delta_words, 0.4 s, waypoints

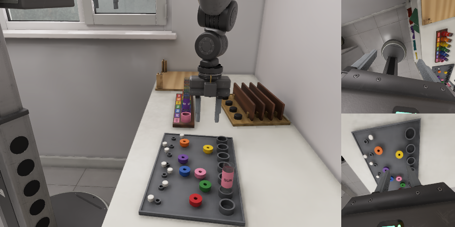R 108 334 687, 0 100 -7, 100 0 -6, 44. L -295 55 1279, 0 100 0, 85 0 -52, 110. Camera 473, 0 42 91, 100 0 0

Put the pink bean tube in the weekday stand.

R right 27 down 8 near 160 tipaway 3 L right 0
